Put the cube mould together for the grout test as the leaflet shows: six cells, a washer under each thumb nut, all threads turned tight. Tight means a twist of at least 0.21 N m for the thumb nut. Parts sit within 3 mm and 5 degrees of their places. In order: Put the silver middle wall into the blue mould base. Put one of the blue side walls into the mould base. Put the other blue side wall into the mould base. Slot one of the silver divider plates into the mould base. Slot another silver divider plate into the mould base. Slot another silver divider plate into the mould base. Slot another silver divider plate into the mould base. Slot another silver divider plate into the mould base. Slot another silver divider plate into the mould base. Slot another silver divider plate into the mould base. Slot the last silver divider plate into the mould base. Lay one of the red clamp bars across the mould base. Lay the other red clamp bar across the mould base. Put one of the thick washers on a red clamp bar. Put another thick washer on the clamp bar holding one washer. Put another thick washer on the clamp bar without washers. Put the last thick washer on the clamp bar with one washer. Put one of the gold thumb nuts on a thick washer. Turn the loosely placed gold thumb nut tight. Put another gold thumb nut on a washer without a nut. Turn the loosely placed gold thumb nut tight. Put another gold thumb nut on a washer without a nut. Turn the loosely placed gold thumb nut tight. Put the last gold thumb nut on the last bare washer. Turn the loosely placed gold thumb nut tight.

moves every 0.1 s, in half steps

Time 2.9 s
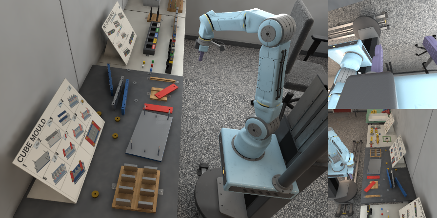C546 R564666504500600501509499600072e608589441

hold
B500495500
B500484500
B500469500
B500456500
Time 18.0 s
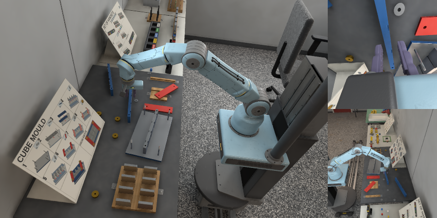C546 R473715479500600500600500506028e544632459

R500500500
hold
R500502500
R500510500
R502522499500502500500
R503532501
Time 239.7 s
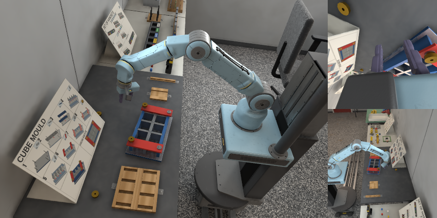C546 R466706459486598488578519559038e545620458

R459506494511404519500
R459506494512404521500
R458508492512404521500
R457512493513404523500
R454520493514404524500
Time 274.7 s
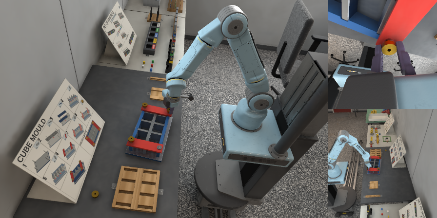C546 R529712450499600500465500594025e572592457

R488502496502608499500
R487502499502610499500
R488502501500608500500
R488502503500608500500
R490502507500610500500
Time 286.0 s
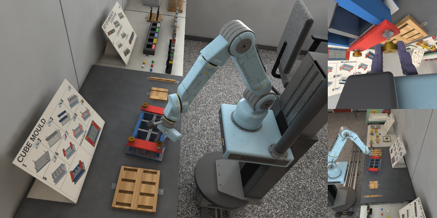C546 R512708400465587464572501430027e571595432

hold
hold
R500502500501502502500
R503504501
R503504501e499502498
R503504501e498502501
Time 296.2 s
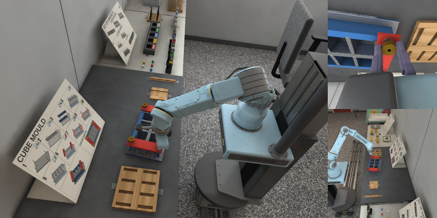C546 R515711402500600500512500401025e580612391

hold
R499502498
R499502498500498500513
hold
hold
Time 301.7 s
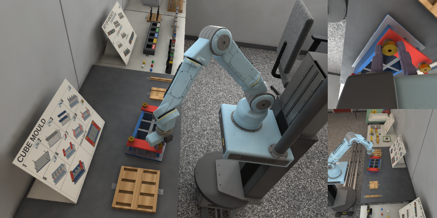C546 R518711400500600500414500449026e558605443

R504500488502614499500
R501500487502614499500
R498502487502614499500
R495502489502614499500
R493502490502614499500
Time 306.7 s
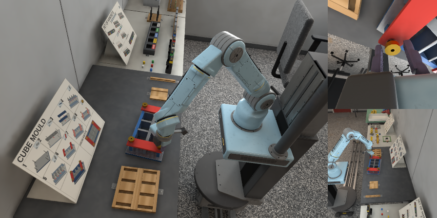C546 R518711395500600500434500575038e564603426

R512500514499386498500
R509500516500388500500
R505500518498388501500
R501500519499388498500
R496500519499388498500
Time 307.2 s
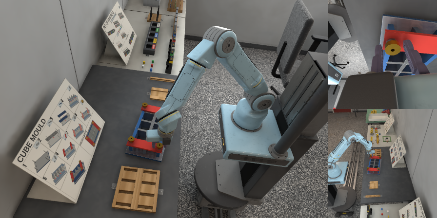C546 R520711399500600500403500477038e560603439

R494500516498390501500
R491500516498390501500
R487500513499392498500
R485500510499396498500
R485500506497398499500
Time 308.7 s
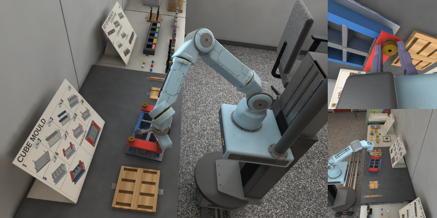C546 R514711401500600500542500409027e547618461

R504500502500544500500
R508500502500570500500e515476480
R510502500500590500500e532452447
R512500499502602499500e540448434
R511500498503604501500e532464447
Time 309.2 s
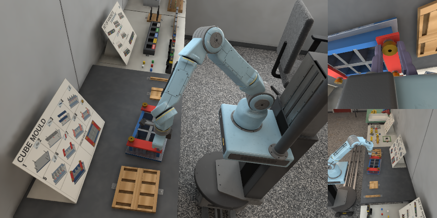C546 R516711401500600499467500405026e553610452

R509500496503604501500
R508500494503606501500
R507500493503608501500
R505500489502610499500
R502502489502612499500
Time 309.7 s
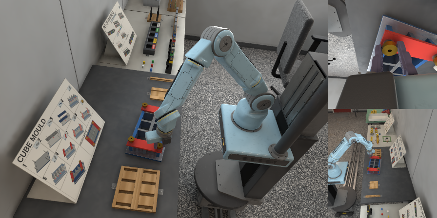C546 R518711399500600499402499478026e558604442

R499502488502614499500
R498502489502614499500
R495502489502614499500
R493502490502614499500
R490502492502614499500
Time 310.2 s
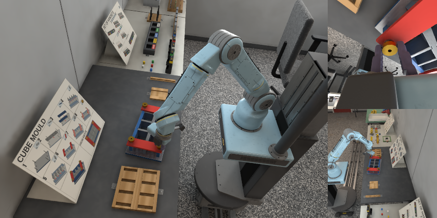C546 R517711396499600500436500576026e563603430

R489502495502614499500
R489502498502612499500
R487502499502612499500
R488502501502614499500
R489502505502614499500
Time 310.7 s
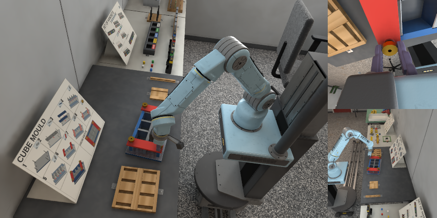C546 R514711395500600500537500593026e566604419

R490502507502614499500
R491502508502614499500
R494502509502614499500
R495502511500612500500
R498502511500614500500
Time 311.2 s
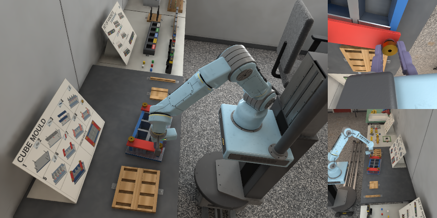C546 R512712398500600500599500511026e570606409

R501502512500614500500
R502502511500612500500
R507502510500612500500
R508502509500614500500
R509502506500610500500
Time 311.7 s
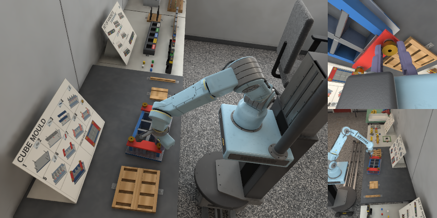C546 R514712401500600500557500418026e575609399

R509502503500598500500
R507500500500578500500
R504500499500546500500
R501500497501516502500
R499500498
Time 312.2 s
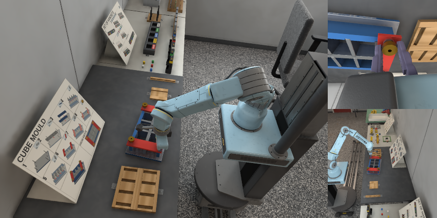C546 R515712402500600500511500401026e579612391

R499500498500500500500
hold
R499500498500498500511
hold
hold
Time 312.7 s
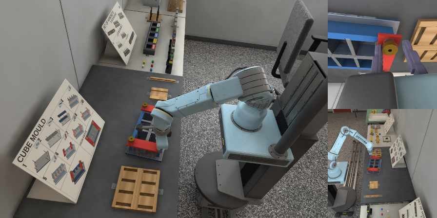C546 R515712402500600500511500401038e579612391

hold
R499502498500494500500
R496502501500470500500
R491502504501440497500
R487502502501414497500
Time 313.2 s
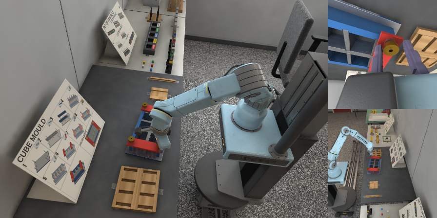C546 R514712402500600500540500408038e577611394

R485500496500394500500
R488500489500386500500
R490500485500388500500
R493500483499388498500
R496498483499386498500
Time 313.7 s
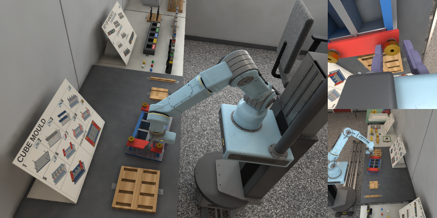C546 R511712399500600500600500491038e571608405

R500500483500386500500
R505500482500388500500
R509500484500386500500
R511500488500388500500
R515500490499388498500
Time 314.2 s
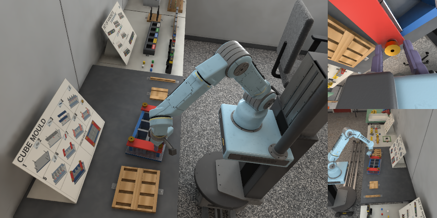C546 R513712394500600500554500584038e568605414

R516500491499386498500
R518500498500388500500
R519500499500388500500
R518500505500388500500
R517500508500388500500
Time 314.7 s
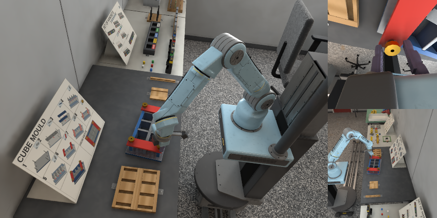C546 R517712394500600500452500588038e564603424

R515498511500388500500
R512500514499386498500
R509500516499386498500
R504500517498388501500
R501500519498388501500
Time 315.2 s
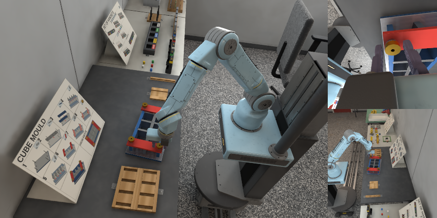C546 R520712398500600500400500499038e561603436

R496500519499386498500
R492500517499388498500
R491500516498392501500
R489500512498394501500
R487500509499396498500
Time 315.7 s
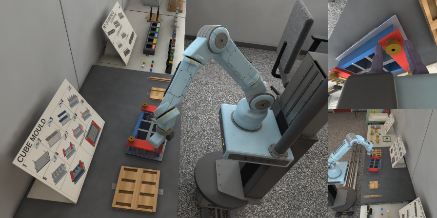C546 R518712402500600500451500413038e556606448

R485502506499396498500e471532546
R485500503499398498500e459550567
R486500500500404500500e460556566
R487500495498416501500e472542536
R493500490498438501492
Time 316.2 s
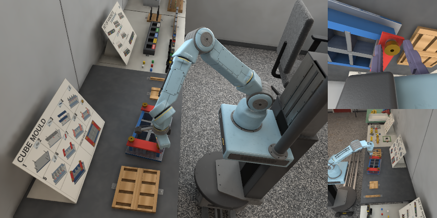C546 R514711402500600500536500407037e547617462

R497500492500470500500
R499500496500492500466
hold
hold
hold
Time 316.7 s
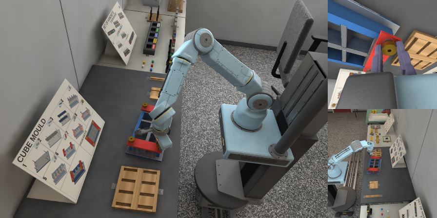C546 R514711401499600500543500410025e547618461

R502500503500514500500
R505500504502542499500
R508502504502572499500e515478480
R511502502502594499500e533454449
R513502501502606499500e541446433
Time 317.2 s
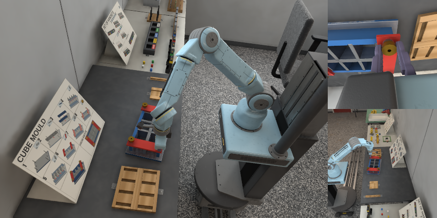C546 R516711401500600500487500401025e550613456

R512500499503606501500e532460444
R511500498503608501500e524474457
R509502496503608501500
R509502492502610499500
R506502491502610499500
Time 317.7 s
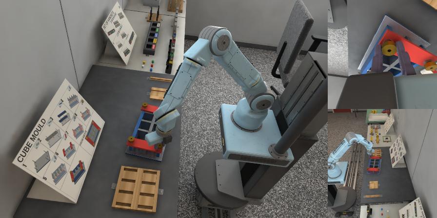C546 R518712399499600499408499460025e557605444

R505502489503610498500
R502502489503608498500
R500502490502608499500
R498502489502608499500
R496502491502610499500
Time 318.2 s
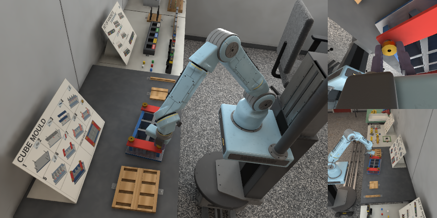C546 R518712396499600499419500558025e562603433

R493502490502610499500
R491502494502610499500
R489502495502608499500
R489502498502608499500
R488502501502610499500
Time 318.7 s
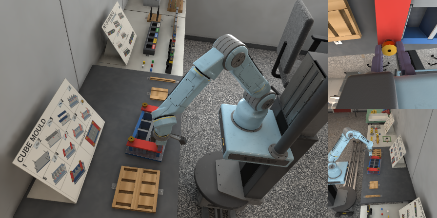C546 R515712395499600500509500600025e565603422

R489502502502608499500
R489502505500608500500
R490502507500608500500
R491502508500608500500
R494502509500610500500
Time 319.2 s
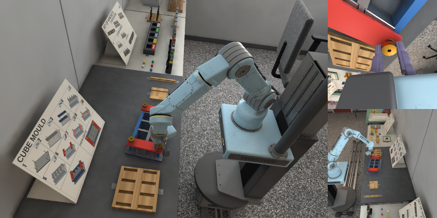C546 R512712397500600500590500543025e569605412

R495502511500610500500
R498502511500608500500
R501502512500608500500
R502502511500606500500
R504502509500602500500
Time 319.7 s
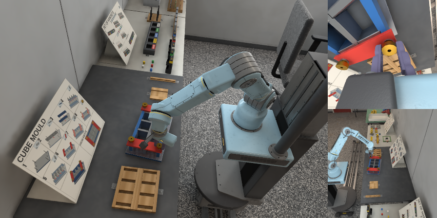C546 R513712400500600500584500446025e573607403

R506502508500592500500
R506500505500578500500
R505500504501562502500
R504500502501548502500
R504500502500534500500
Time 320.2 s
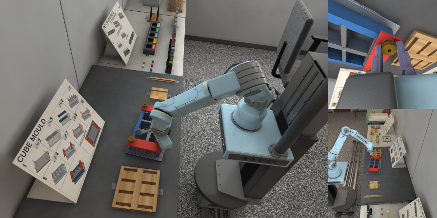C546 R514712401500600500540500408025e577610395

R501500502500518500500
hold
hold
R500500500500504500512
hold
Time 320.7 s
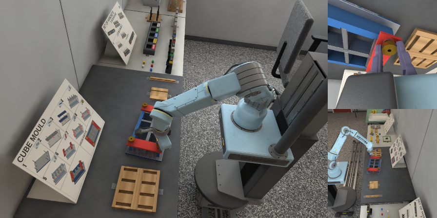C546 R514712402500600500536500407029e577610395

hold
hold
hold
hold
R500482500500500500534
R499460503
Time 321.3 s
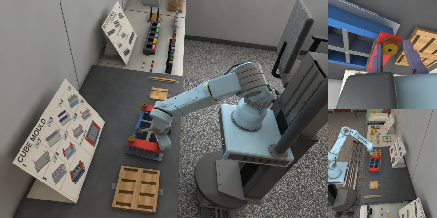C546 R514711402500600500535500406039e578610395

R506432505
R517416510501500502500
R537416518
R556424525e565436543
R566432530
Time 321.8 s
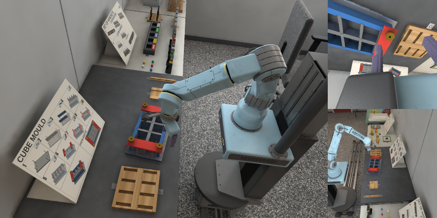C546 R522691405499600500535501406071e591596402

R568438529
R555454523
R538470517
R518486509
hold
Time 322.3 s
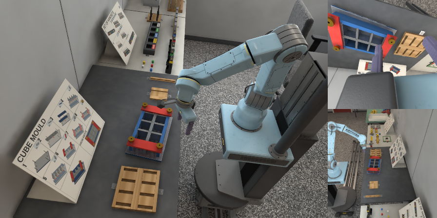C546 R534680411499600500535500406071e604586412

R500500500
hold
R500500500500502500500
hold
hold
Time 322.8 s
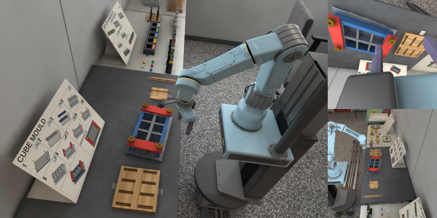C546 R534680411499600500534501406071e604586412

hold
hold
hold
hold
hold
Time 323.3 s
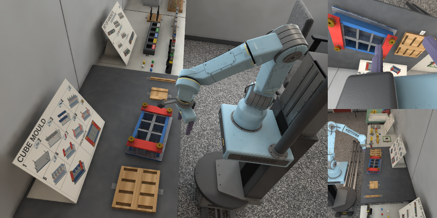C546 R534680411499600500534501406071e604586412

hold
hold
hold
hold
hold
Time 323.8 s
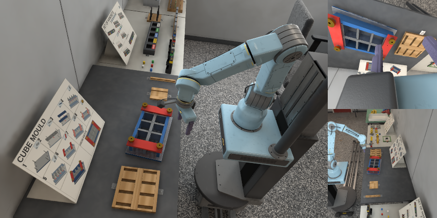C546 R534680411499600500534501406071e604586412

done
